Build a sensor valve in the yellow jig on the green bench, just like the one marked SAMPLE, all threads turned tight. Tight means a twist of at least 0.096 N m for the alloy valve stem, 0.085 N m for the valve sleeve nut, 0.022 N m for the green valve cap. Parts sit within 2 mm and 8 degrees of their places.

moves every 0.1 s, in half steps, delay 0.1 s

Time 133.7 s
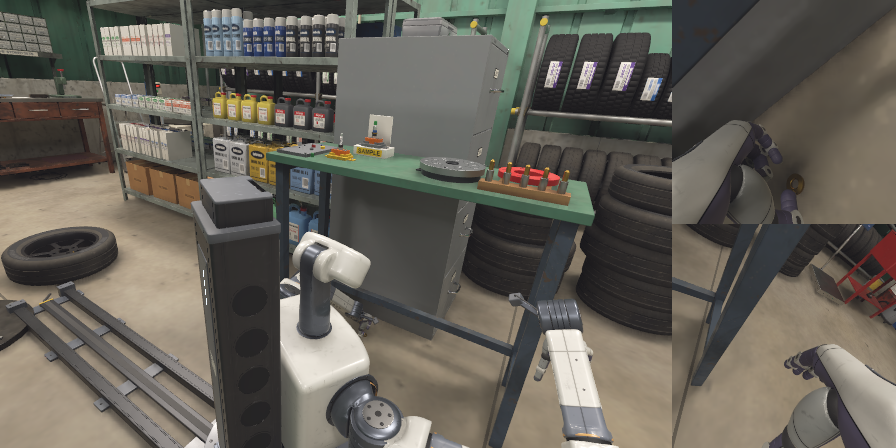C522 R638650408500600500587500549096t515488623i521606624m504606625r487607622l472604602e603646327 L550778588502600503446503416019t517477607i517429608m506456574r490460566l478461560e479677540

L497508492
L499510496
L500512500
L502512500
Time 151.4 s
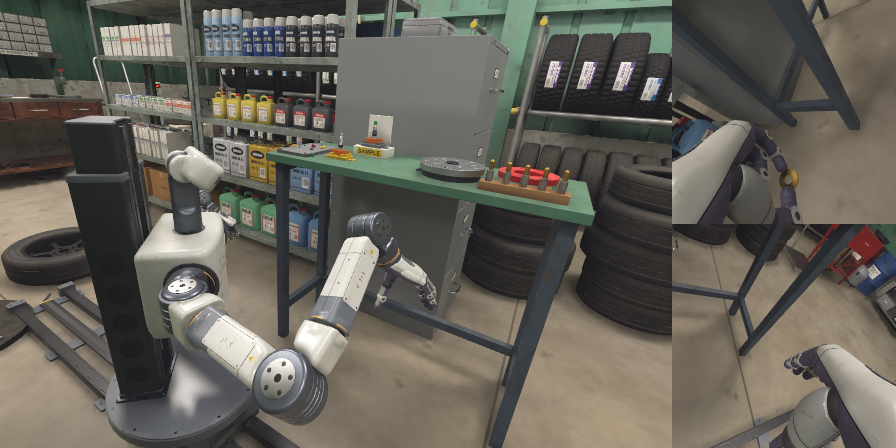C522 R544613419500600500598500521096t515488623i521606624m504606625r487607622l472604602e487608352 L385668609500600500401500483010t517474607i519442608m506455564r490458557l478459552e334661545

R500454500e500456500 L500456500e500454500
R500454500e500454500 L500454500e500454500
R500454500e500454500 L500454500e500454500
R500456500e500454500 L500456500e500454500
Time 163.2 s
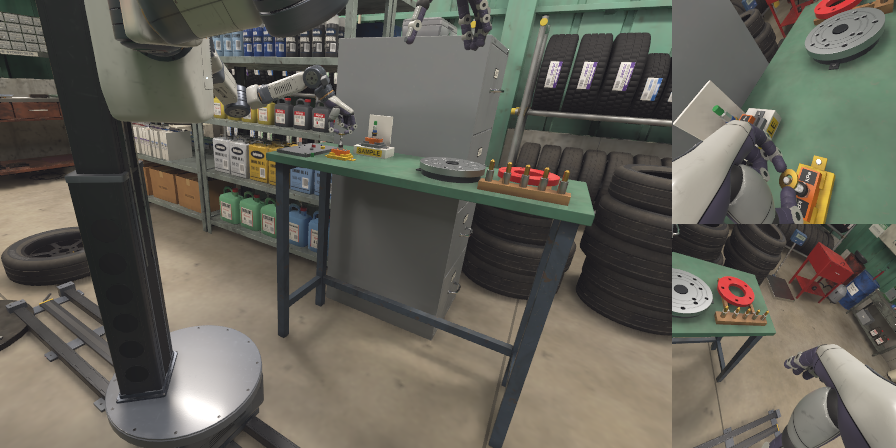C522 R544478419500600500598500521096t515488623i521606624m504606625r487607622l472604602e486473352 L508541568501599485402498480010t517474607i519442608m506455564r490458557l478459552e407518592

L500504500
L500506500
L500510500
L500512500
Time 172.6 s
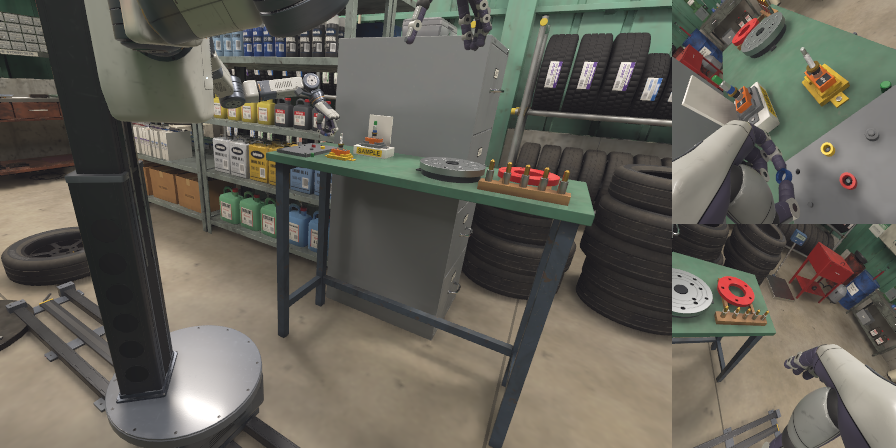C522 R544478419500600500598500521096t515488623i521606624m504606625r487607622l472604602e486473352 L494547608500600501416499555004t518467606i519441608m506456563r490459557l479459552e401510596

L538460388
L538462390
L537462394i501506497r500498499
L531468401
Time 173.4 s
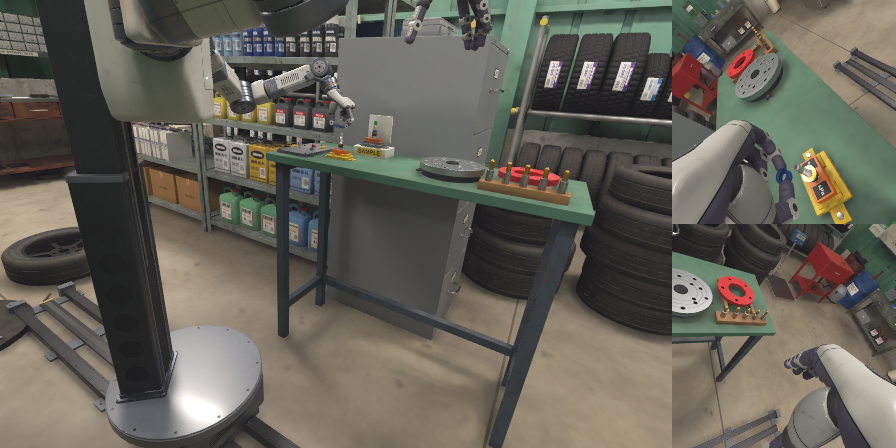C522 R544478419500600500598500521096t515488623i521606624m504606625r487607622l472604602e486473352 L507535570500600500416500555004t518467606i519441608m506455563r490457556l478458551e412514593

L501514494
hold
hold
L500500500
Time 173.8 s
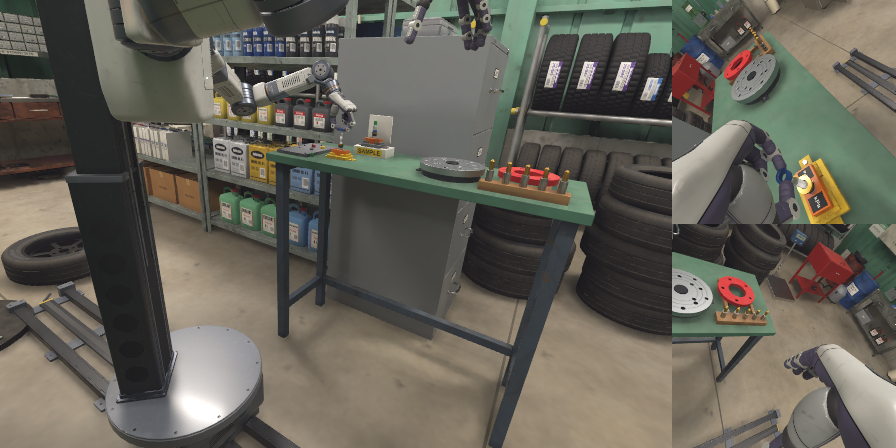C522 R544478419500600500598500522096t515488623i521606624m504606625r487607622l472604602e486473352 L507537568500600500416500555004t518467606i519441608m506455563r490457556l478458551e413516592

L500500500500500498500
L500502500495500493500
L500502500492500487500
L500508500492500489500
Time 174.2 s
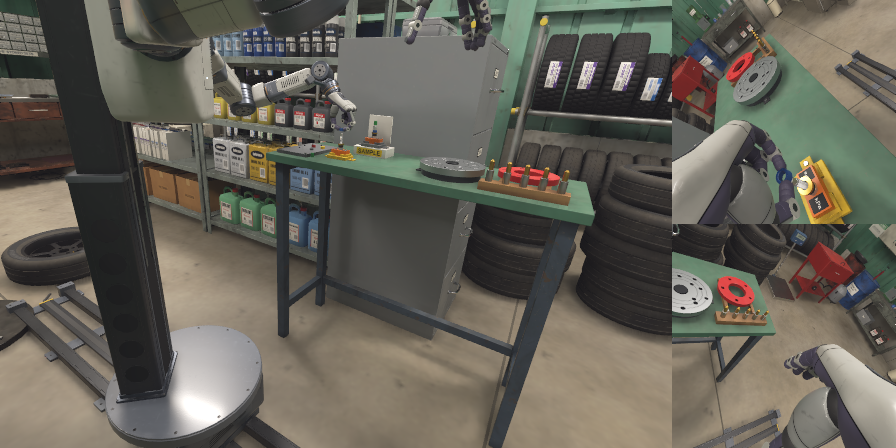C522 R544478419500600500598500521096t515488623i521606624m504606625r487607622l472604602e486473352 L508537568503600498416503555004t518467606i519441608m506455563r490457556l478458551e412516592

L500510500
L500514500
L500514500
L500514500
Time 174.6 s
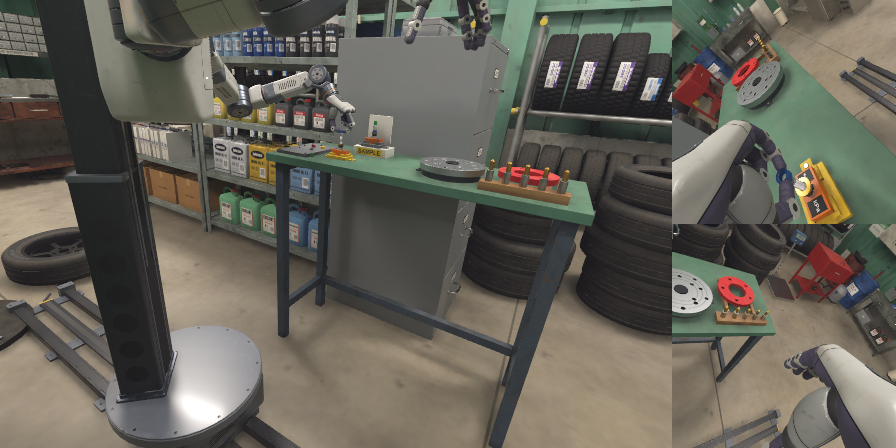C522 R544478419500600500598500521096t515488623i521606624m504606625r487607622l472604602e486473352 L508539567506600496416508554004t518467606i519441608m506455563r490457556l478458551e409517592

L500512500
L500510500
L500508500
hold
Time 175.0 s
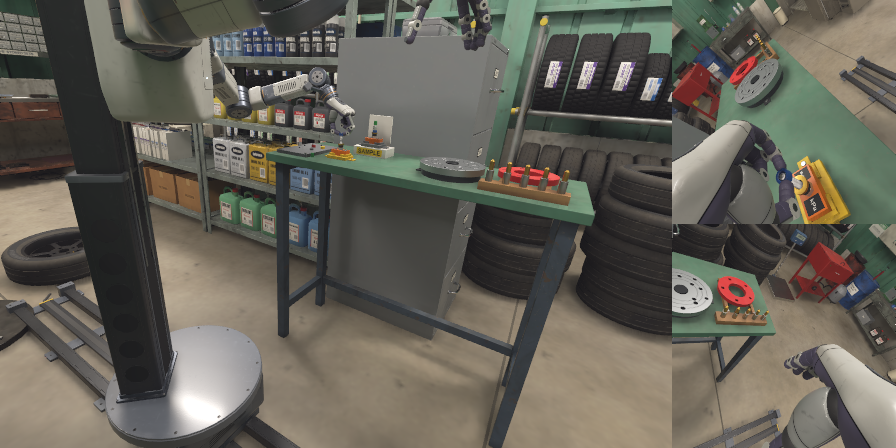C522 R544478419500600500598500521096t515488623i521606624m504606625r487607622l472604602e486473352 L508542567506600496416508554004t518467606i519441608m506455563r490457556l478458551e408518591

L500504500
L500508500
L500512500
L500514500
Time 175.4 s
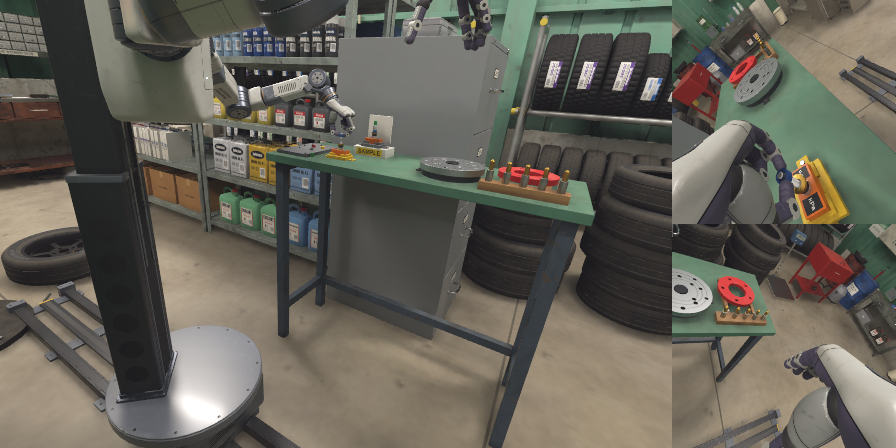C522 R544478419500600500598500521096t515488623i521606624m504606625r487607622l472604602e486473352 L508543568506600496416508554004t518467606i519441608m506455563r490457556l478458551e408518591

L500514500
L500514500
L500514500
L500512500
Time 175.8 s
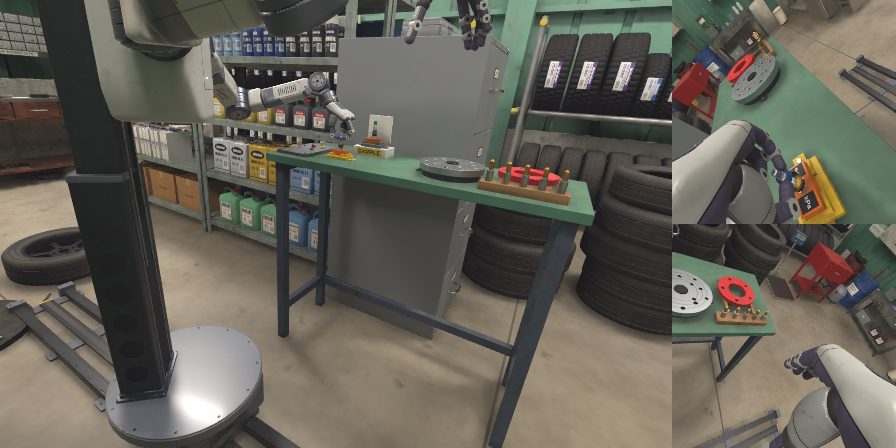C522 R544478419500600500598500521096t515488623i521606624m504606625r487607622l472604602e486473352 L508546567506600496416508554004t518467606i519441608m506455563r490457556l478458551e408519591

L500512500
L500512500
L500510500
L500508500
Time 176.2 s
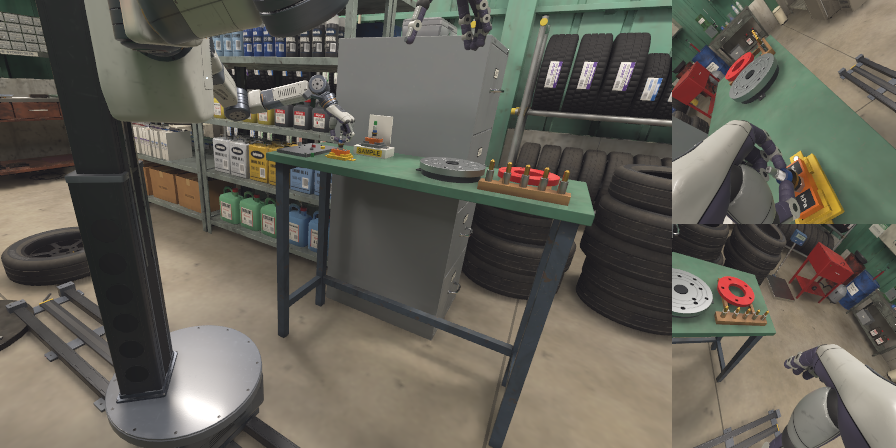C522 R544478419500600500598500521096t515488623i521606624m504606625r487607622l472604602e486473352 L508548567506600496416508554004t518467606i519441608m506455563r490457556l478458551e407520590

hold
L500504500
hold
hold
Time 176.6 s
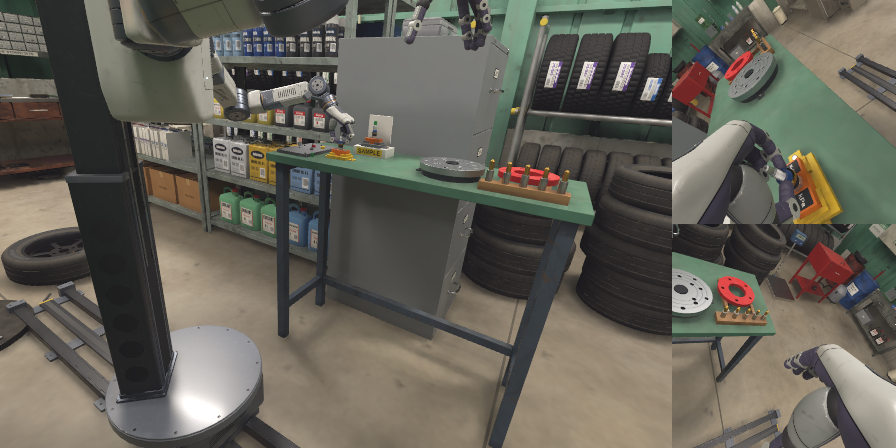C522 R544478419500600500598500521096t515488623i521606624m504606625r487607622l472604602e486473352 L508549567506600496416508554004t518467606i519441608m506455563r490457556l478458551e407520590

hold
Lt500499499i501504498
Lt500499500i500501500
Lt500502500i500498500
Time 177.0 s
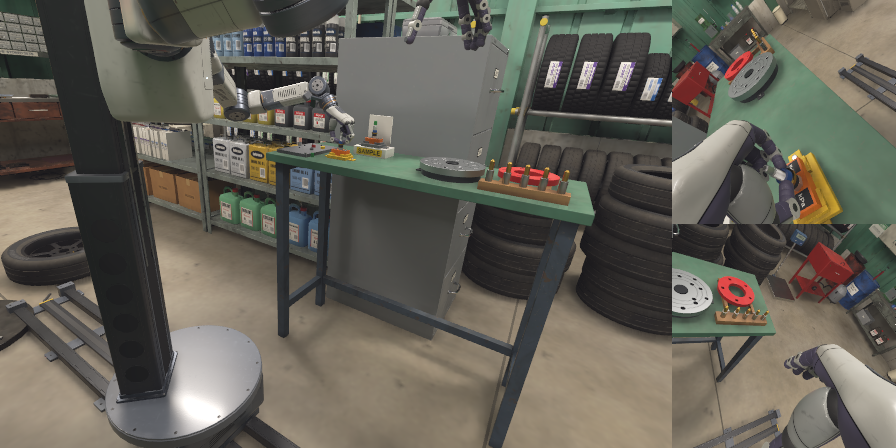C522 R544478419500600500598500521096t515488623i521606624m504606625r487607622l472604602e486473352 L508549568506600496416508554004t518467606i519441608m506455563r490457556l478458551e407520590

Lt500505500i499496500
Lt499507500i499492499m500501502r500501502l500501501
Lt499508501i499492500m500501506r500502504l500502504
Lt499503500i499495500m500501508r500504505l500501503
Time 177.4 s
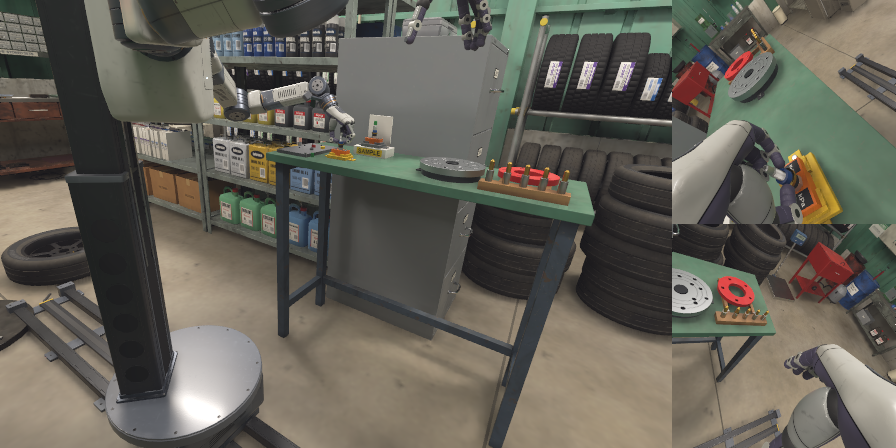C522 R544478419500600500598500521096t515488623i521606624m504606625r487607622l472604602e486473352 L508549567506600496416508554014t517474606i518433608m506456565r490458557l478459552e407520590

Lm500501507r500502506l501501505
Lm500500506r500500504
Lt500499500r500499503l500500503
L500490500r500500502l500500502
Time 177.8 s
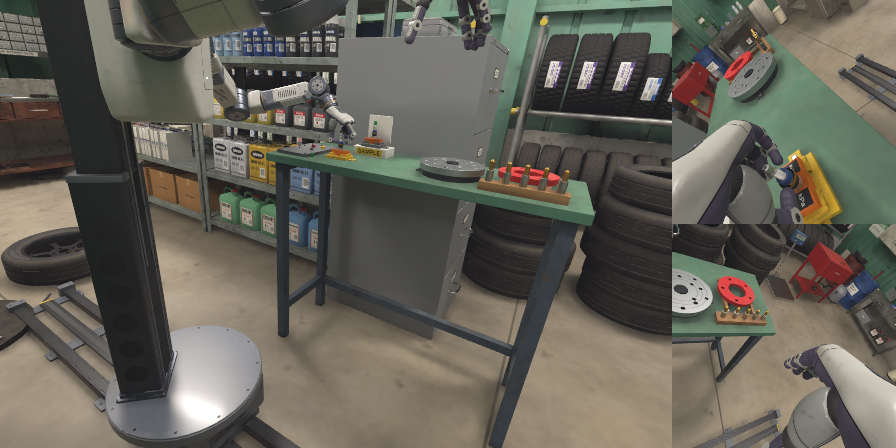C522 R544478419500600500598500521096t515488623i521606624m504606625r487607622l472604602e486473352 L508549568506600496416508554015t517475606i517432608m506457573r490460563l479460557e407520590

L500470500r500500502l500500502
L500448500r500500502
L500430500
L497432504500496500500l500501501
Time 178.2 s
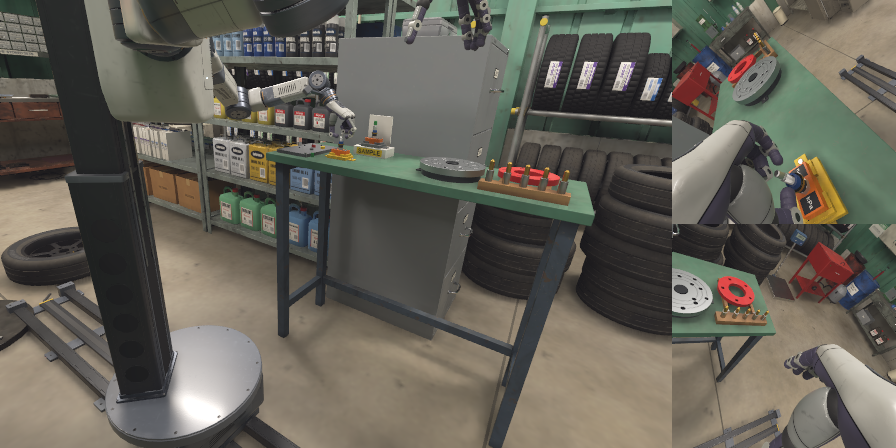C522 R544478419500600500598500521096t515488623i521606624m504606625r487607622l472604602e486473352 L508542568506600496416508554015t517474606i517432608m506457574r490459565l478460559e408519591

L488446514500488500500
L471476528500474502500
L452500547500456502500e423460524
L439518558501444504500e398448525
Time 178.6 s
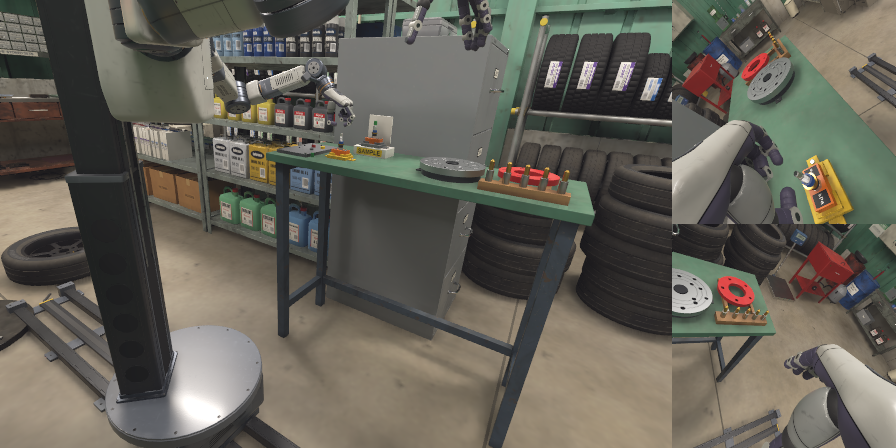C522 R544478419500600500598500522096t515488623i521606624m504606625r487607622l472604602e486473352 L503534572506600497409507541015t517474606i517432608m506457574r490459566l478461560e402512595

L436526563501440504500e394424526
L437528559501440504500e405432516
L434532563501434504500e416494491
L427536570501428504500e423556466
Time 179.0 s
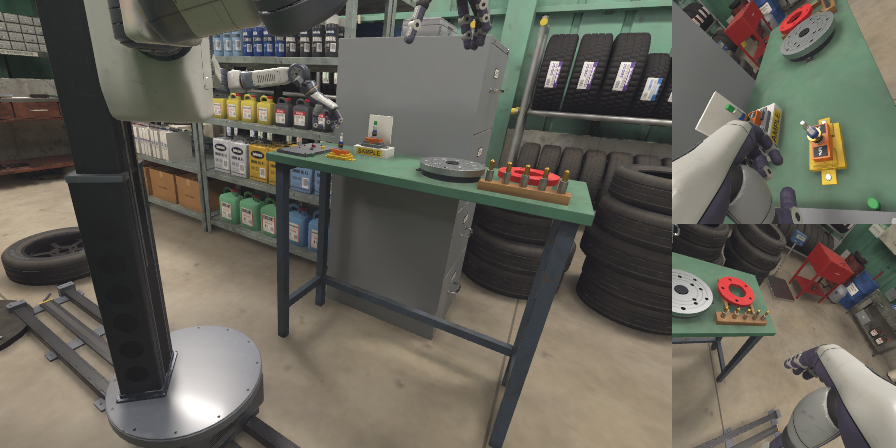C522 R544478419500600500598500522096t515488623i521606624m504606625r487607622l472604602e486473352 L493538583505600499400505508015t517474606i517432608m506457574r490459566l478461560e387502598

L416542584499420504500
L411542588499418506500
L414540582499420506500
L423538573499428506500
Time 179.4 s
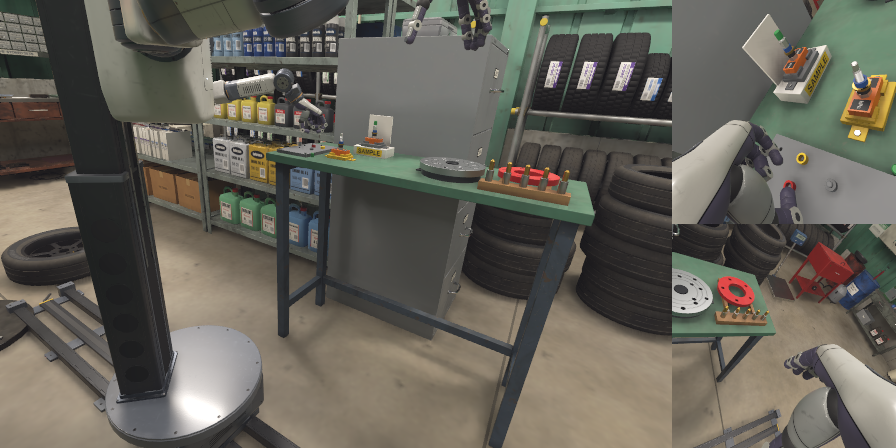C522 R544478419500600500598500521096t515488623i521606624m504606625r487607622l472604602e486473352 L475546599502600500412502453015t517474606i517432608m506457574r490459566l478461560e371516589

L439532558499440504500
L453526544499454504500
L471516526500472502500
L487508512500488502500
